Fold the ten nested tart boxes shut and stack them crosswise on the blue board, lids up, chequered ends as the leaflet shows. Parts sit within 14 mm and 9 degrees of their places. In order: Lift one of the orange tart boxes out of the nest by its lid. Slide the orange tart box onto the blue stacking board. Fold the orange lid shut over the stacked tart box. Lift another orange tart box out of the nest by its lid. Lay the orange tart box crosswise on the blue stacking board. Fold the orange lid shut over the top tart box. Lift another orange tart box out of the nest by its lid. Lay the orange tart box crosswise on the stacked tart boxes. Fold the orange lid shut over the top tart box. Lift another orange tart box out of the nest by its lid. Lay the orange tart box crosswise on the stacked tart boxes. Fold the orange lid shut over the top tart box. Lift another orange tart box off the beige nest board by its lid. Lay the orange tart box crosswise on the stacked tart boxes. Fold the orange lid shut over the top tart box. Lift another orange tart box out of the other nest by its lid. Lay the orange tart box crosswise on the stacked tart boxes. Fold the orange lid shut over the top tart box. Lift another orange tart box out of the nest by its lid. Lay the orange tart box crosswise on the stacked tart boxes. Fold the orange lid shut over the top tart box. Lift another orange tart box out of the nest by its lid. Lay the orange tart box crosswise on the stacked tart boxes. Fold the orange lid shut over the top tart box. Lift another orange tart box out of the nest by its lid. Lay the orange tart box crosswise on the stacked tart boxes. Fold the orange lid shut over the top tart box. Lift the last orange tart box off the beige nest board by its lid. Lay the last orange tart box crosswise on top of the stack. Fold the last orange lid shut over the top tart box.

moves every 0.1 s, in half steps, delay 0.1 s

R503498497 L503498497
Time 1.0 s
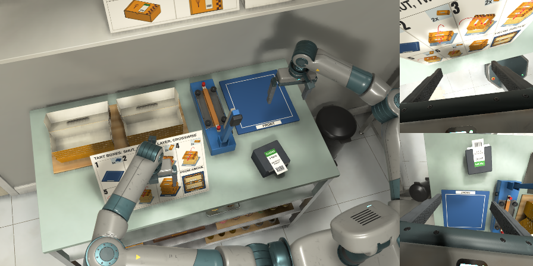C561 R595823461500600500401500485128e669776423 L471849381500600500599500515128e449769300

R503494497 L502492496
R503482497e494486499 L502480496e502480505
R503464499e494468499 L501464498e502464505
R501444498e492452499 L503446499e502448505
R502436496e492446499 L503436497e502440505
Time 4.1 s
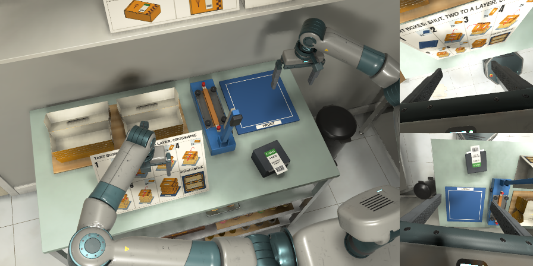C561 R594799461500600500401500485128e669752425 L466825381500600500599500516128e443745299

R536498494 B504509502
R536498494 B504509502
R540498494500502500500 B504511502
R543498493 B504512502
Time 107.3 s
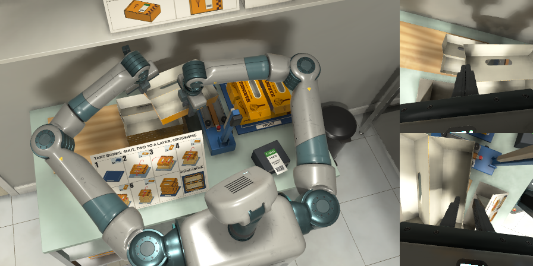C561 R501820445493599513546515412034e590756441 L459812461498595531581483556000e402769382

hold
R504498498
R504498498500500500466
hold
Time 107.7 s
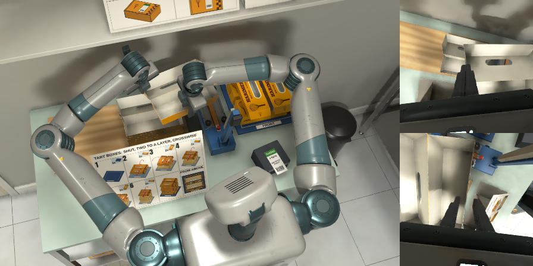C561 R501820445493599514546516413033e590756441 L459812461498595531581483556000e402769382

hold
R502498497
L498498499502498501522
hold
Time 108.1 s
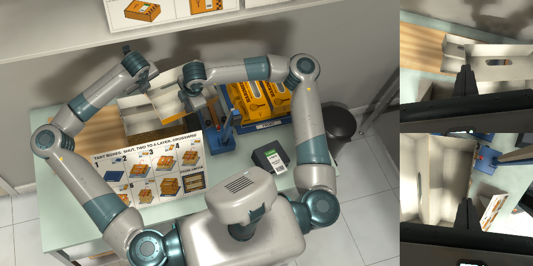C561 R501820445493599514546515412001e590756441 L459812461498595531581483556000e402769382

hold
hold
L502494497
L501480487
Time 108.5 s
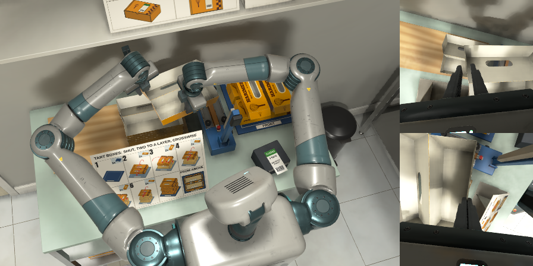C561 R501820445493599513546515413001e590756441 L458812461498595532581483556022e402769382

L493466475501500498500
L470474464501502494500
L448498459503506486500
L451526470505510475500
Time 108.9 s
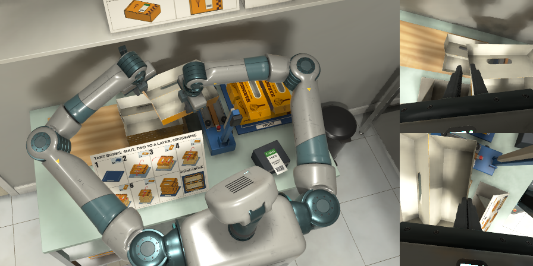C561 R501820445493599513546515413001e590756441 L455808457501595533581481555022e397768377

L470544483508512465500
L490554497509514459500
L503556502511514456500
L509554505512516454500e464576438
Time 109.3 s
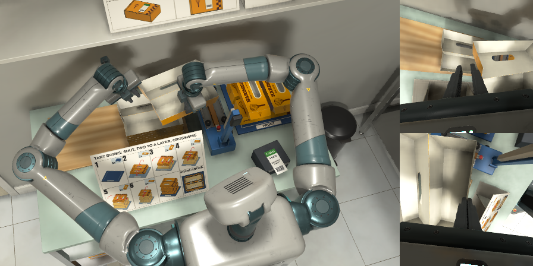C561 R500820445493599513546515413001e590756441 L451816456522591536579461548022e388779365

L510552503514516455500e471574442
L510552503514514455500e478572449
L507552504514514455500
L509552505514514455500
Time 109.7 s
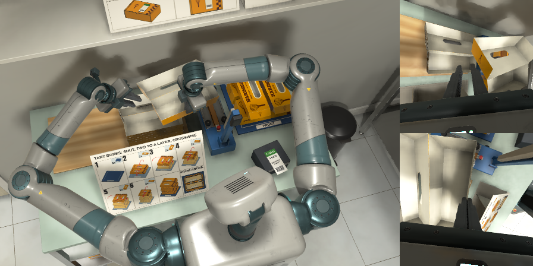C561 R501820445493599514546515413001e590756441 L452825456547579539570440538022e383791356

L512550507513514457500
L533550512512514459500
L555544517510512462500
L579526531509508473500
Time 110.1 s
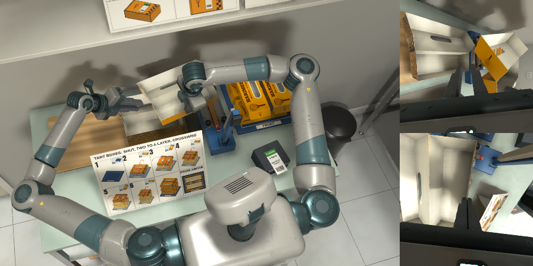C561 R500820445493599514546515413001e590756441 L456834458567563539556422528022e384804352

L587498545504504484500
L561458558
L522422563e533464572
L497390549e520446557
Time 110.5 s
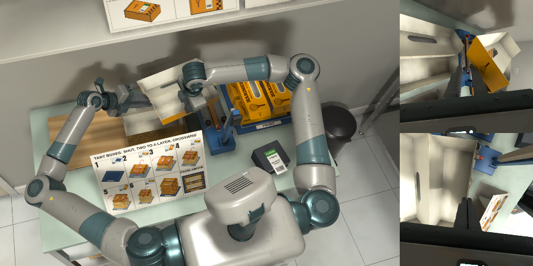C561 R501820446493599514545515412001e590756441 L465830467572557539551418526022e390806361

L494374527e509434544
L509368492e498436524
L524374461e486440501
L540398429
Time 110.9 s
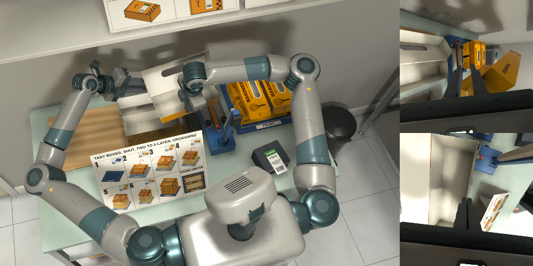C561 R501820446493599514543516411001e591756441 L465811468572557539551418526022e390796364

L550424411
L545460413
L537480427
L524494454
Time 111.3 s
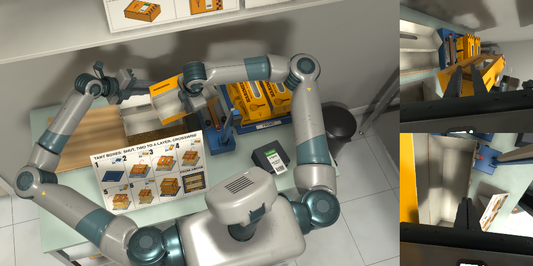C561 R501820445493599514546515412001e590756441 L472802455572557539551418526022e385792359

L517498475
hold
hold
hold
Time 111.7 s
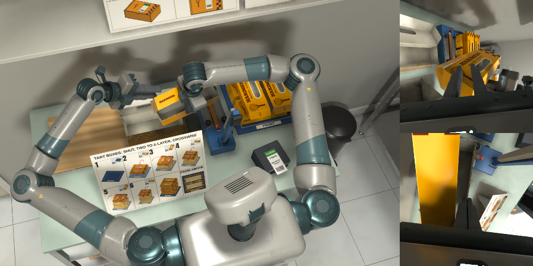C561 R501820445493599514547515413001e591756441 L473802453572557540551418526022e384792357

L506498494
L495494493
R502496501500504500500 L478488490
R513500510500506500500 L450478488498502499500
R530506524500508500500 L418468486
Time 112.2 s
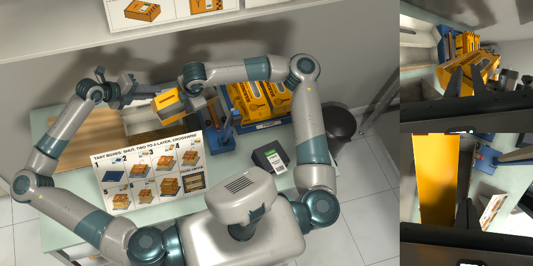C561 R501820445493599514547515413001e590756441 L472801452572557539551418526022e383792356

R555514545500508500500 L404480491497502505500
R579522563500508500500 L406510504492502514500
R598528579500508500500 L421550517488504525500e506482517
R607534586498510499500 L435584530483504534500e518484538
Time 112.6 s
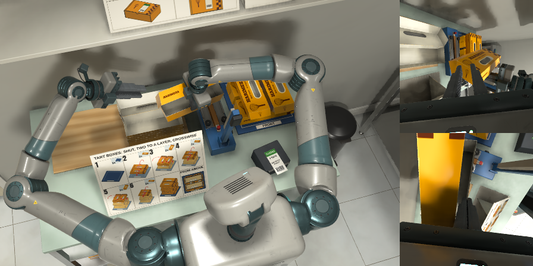C561 R509822452494599514543515411001e601759441 L456800451570561537554420527022e381789353

R613536589498510499500 L443606536480504539500e528486555
R612534586500508500500 L443614539479504541500e534490561
R613534585500508500500 L442616538481504542500
R611534584500508500500 L443614536480504544500
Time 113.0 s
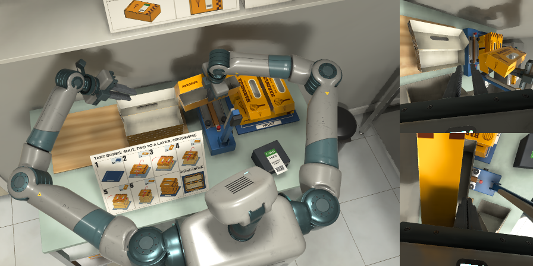C561 R526829467494599513539514409001e615764439 L447816458557577528570436533022e386787361

R614534583500508500500e566522485 L443614536480504544500
R614536583500508500500 L443614539480504544500
R616536584503508499500 L443612539482504545500
R614536583503508499500 L444610537483504543500
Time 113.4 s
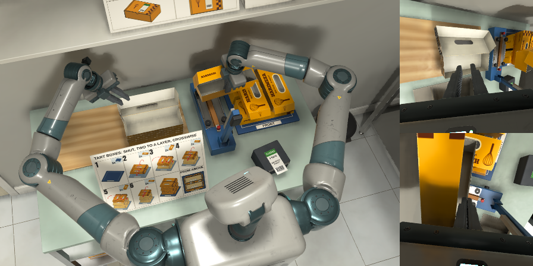C561 R544834481495599512535513407001e626768437 L437835464539591517583458537022e393787372

R614534583503510499500 L449598533484504539500
R615534581500510500500 L457578526488504533500
R613534580500508500500 L470554517492502526500
R613534580502508501500
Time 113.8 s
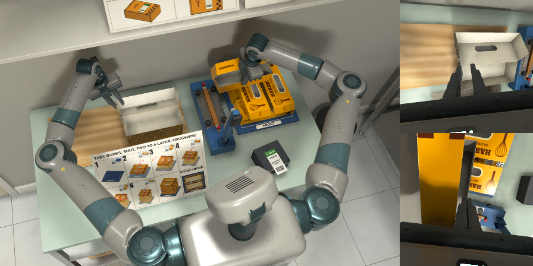C561 R562841495495599513530513406001e634772434 L429851470520598507590479537022e402789381

R602530572503508499500
R584526559 L497502498
R557516542503504499500
R531508522
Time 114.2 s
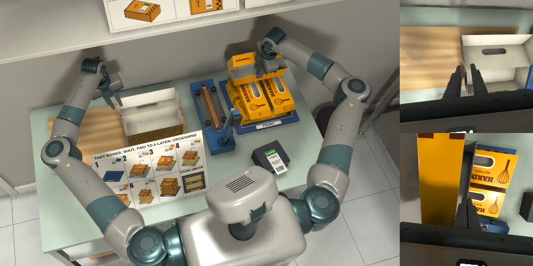C561 R578846507496599513527514405001e637775433 L428853471515599506591484538022e403789381

R514502508
hold
hold
hold
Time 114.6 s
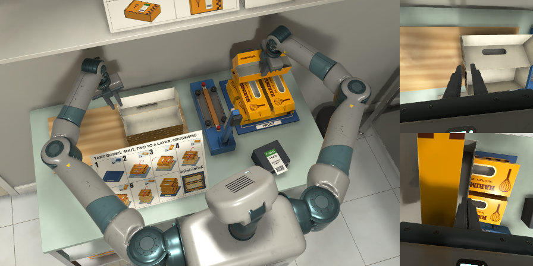C561 R581847509496599514526514405001e637775433 L428853471515599506591484538022e403789381

R495518502 L500510504
R490538506 L497522510498500499500
R489550507 L498532512498502499500
R493548505 L501534510
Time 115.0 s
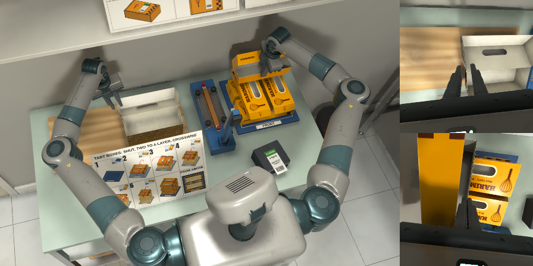C561 R580850510496599514526514405001e635778433 L427855472515599506591484538022e405790383

R495532502 L502532504
L504524500
L504514498
R501500494499500502513 L502506497502500501478
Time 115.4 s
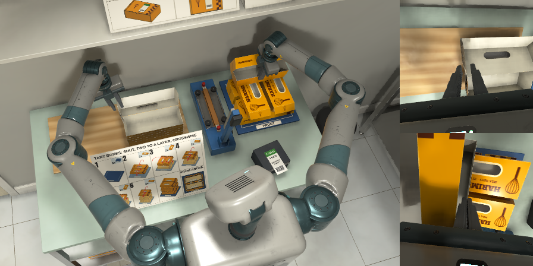C561 R579856511496599514526514405001e634779434 L428861473516599505591483537022e406792384

R502500492e494498503
R503498490
R501496489
R500494491502500501500
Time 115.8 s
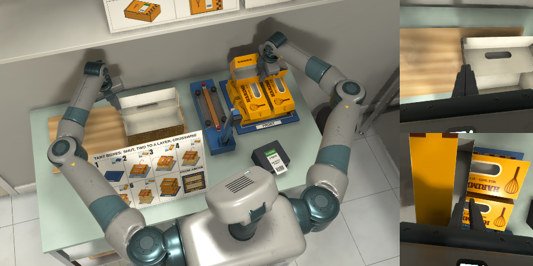C561 R579856510495599513526514404014e635779433 L428861473515599506592484537000e406793384

R499486493508500502500 L499498497501500498500
R501476494519500504500 L499498497500500496500
R508456491528500507500 L499494497501500494500
R514436483536500509500 L499492497502498492500
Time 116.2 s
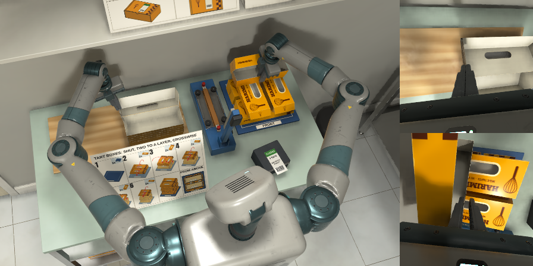C561 R579854509494598519526520405014e641778431 L428861473517598506591483537000e406793384

R520410477536500509500 L499488497503498490500
R522388473535500508500 L499486497503500490500
R514372487
R503372506511500504500e509450492
